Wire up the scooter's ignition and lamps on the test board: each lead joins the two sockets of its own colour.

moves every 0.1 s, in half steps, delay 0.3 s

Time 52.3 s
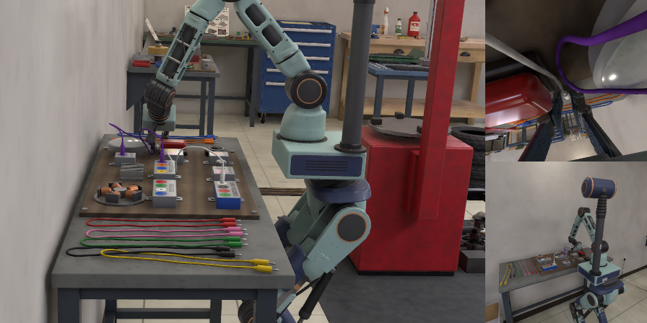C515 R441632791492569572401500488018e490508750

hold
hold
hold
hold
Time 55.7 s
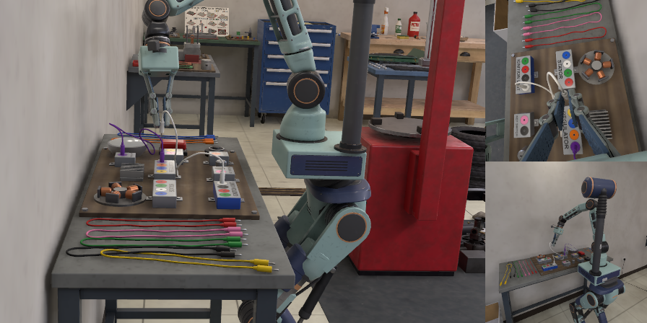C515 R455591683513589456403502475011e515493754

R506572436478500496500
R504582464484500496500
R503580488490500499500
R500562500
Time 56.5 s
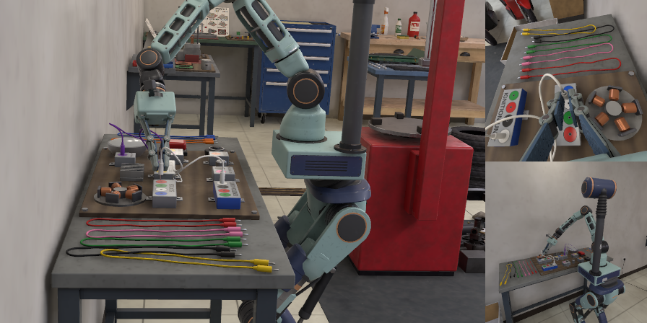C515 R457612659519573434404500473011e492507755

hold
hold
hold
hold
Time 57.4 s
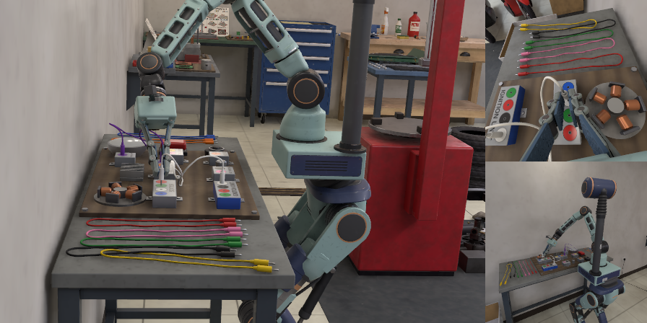C515 R458615659519575437404500472011e491508754

R500510500
R500510498
R500510500
hold
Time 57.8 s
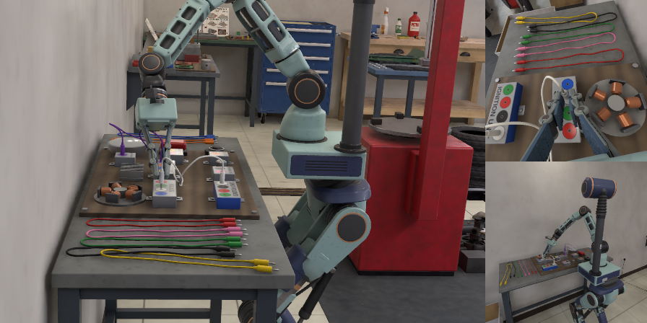C515 R458617660517577439404500472011e492507752

R500504502
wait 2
R500510502
R500516502
R500520502
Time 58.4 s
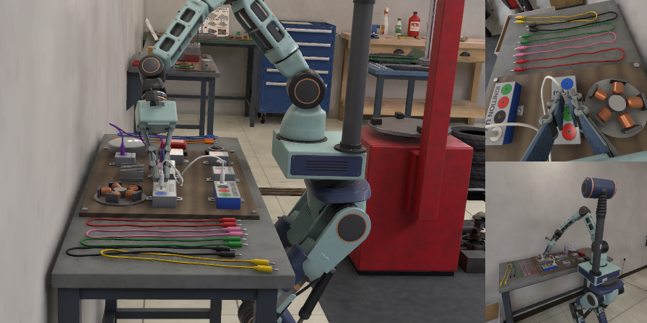C515 R458618659517577439404500472011e491508752

R500520502
R500526502
R500530502
R500524504
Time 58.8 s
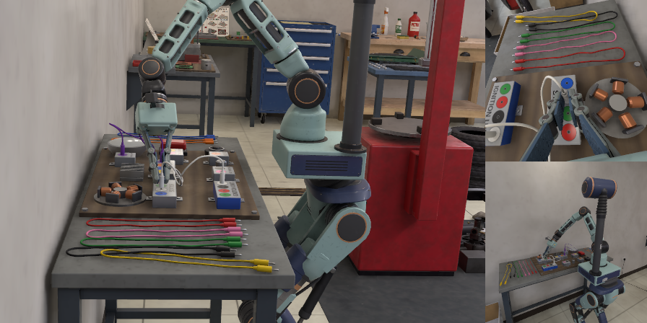C515 R458619659517577438404499472011e490509753

hold
hold
R500510502
R498500500504500500510
R498498500504500500507
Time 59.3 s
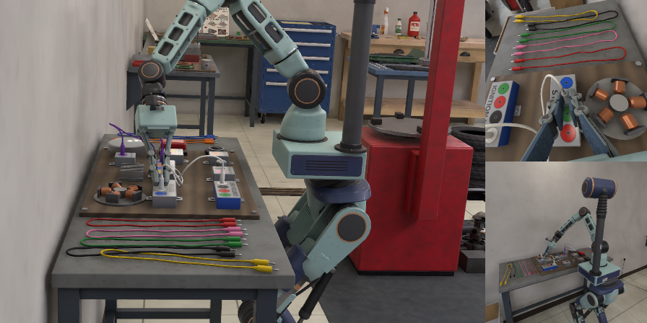C515 R458621659517576437404499472011e488510753

hold
hold
R500496502
R497480512
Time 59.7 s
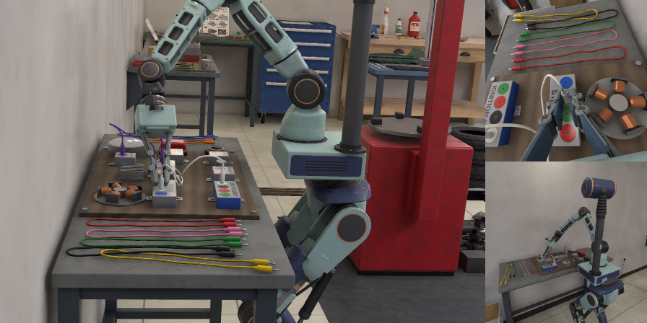C515 R458621659517577438404500472017e489509752

R494460523502502498500
R491438533507506495500
R490424537511510493500
R492414539515516489500
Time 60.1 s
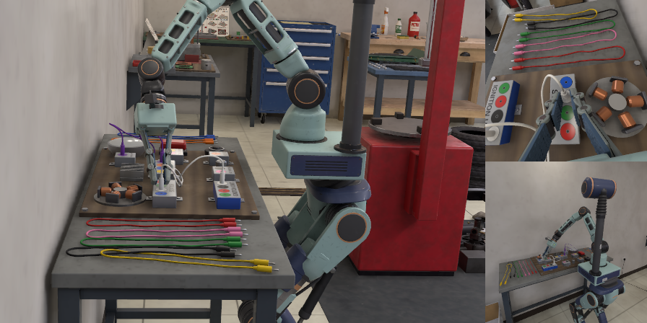C515 R457619660517577439404500472018e490508753

R495414546522520486500
R498430562524522484500
R502454579524522482500
R505478595524524482500
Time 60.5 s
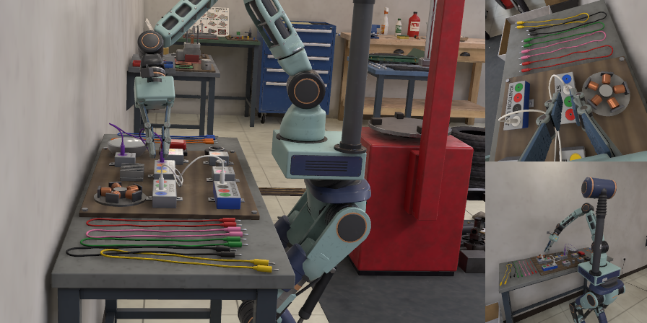C515 R455603668517581443402507481018e502500753

R508496603524522482500
R509506609524522482500
R509506607522522484500
R511508610524522484500
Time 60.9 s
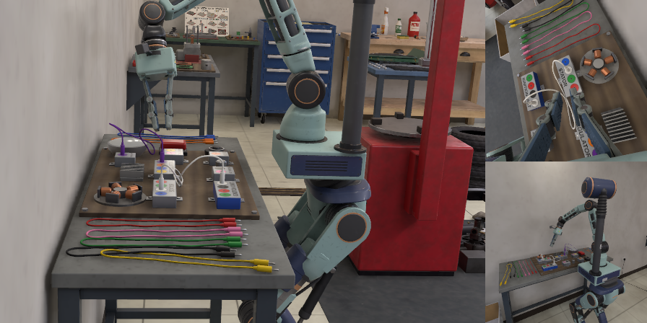C515 R455592684518588455402520500018e513494754

R509508609524520484500
R507506607524520484500
R509506607524522484500
R509508609524522484500
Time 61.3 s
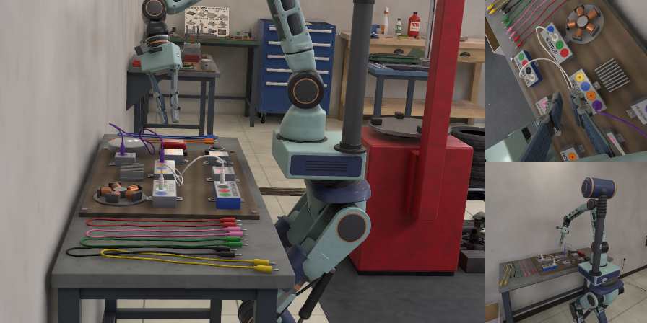C515 R458593708522592467407530521018e518492756

R509508609524522482500
R507508607524522482500
R507506609524522484500
R507506607523520486500
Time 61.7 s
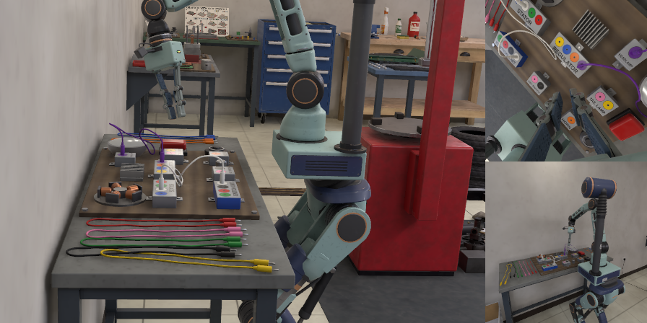C515 R460594731528594478416535541018e519492759

R507508605524520484500
R507508607524522484500
R507506607524522484500
R507506609524522484500
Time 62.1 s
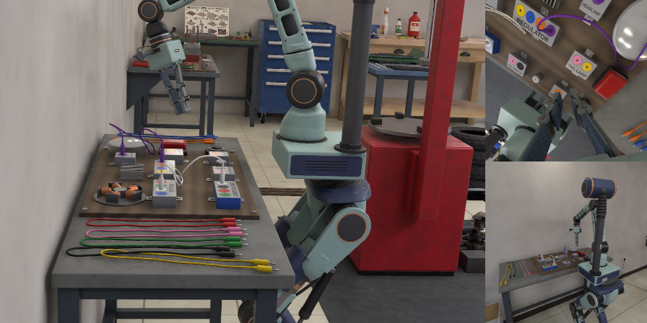C515 R462595755536593489428535560018e516493762

R507508605524522484500
R507508607524522484500
R505506605523520486500
R505508607524520484500
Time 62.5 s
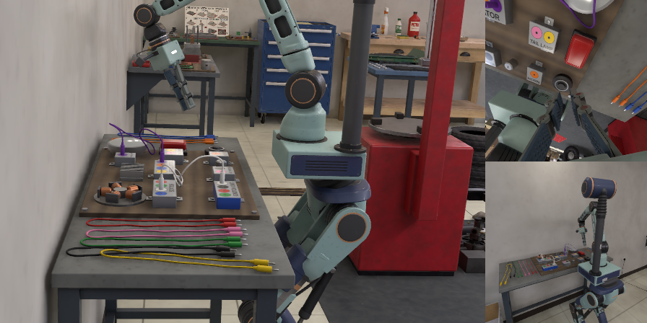C515 R463596778546589497444532576018e509496766

R507510605524520484500
R508514603524522484500
R506522599523522486500
R504548583523520486500
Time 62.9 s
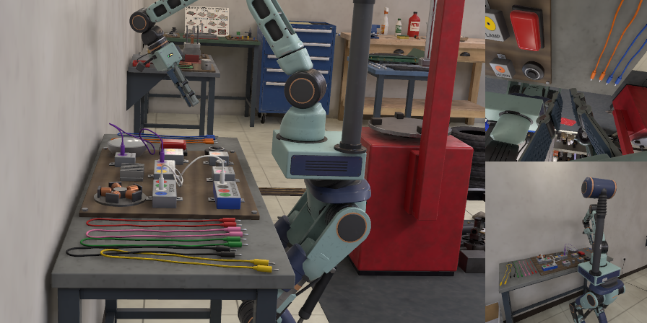C515 R465598801556583503461523589018e500502772

R502572560523520486500
R501582532519516488500
R499578510513510491500
R498560500509506495500
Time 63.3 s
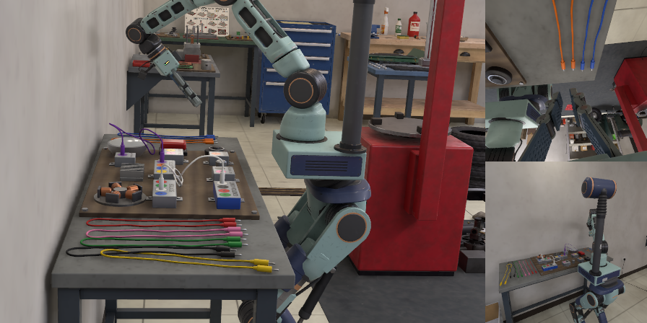C515 R466603822566575506479511597018e489513780

R498542500506504499500
R500524500
hold
hold
